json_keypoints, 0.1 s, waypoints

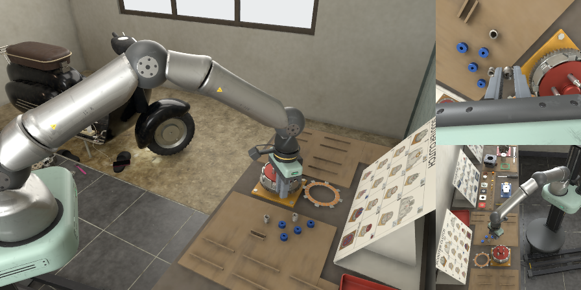R 689 -88 871, 0 0 -100, 9 100 0, 16. Base. Camera 289 -692 1506, 28 78 -56, 94 -35 -3
{"arm": {"points": [689.3, -88.4, 991.2, 687.2, -106.4, 871.2, 690.3, -70.5, 871.1]}, "base": [0.0, 0.0, 0.000]}

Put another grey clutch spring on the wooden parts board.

{"arm": {"points": [686.0, -96.1, 941.1, 684.7, -111.5, 821.2, 686.9, -82.4, 821.0]}, "base": [-0.3, 0.3, 0.000]}
